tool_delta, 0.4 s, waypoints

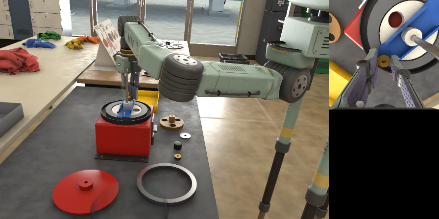R -110 380 942, 0 100 0, -72 0 -69, 23. Base. Camera 554, 2 42 91, 100 -6 0

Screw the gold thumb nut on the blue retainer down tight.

R500499498500500451515 B500500500
